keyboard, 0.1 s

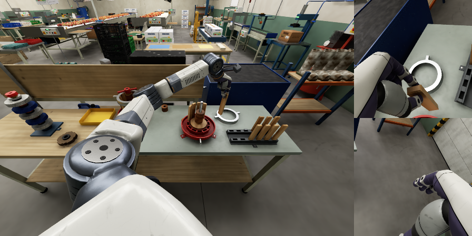R 612 100 -122, 0 100 0, 76 0 65, 96, tips 15 -12 123, 21 106 124, 4 106 125, -13 107 122, -28 104 102. L 273 376 602, 18 97 -16, -67 0 -74, 0, tips 15 -34 124, 19 -55 126, 7 -44 63, -10 -42 57, -22 -41 51. Head 50 43. Camera 648, 0 68 74, 100 0 0

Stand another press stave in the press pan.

L> a18 f14 w5 e4 x1
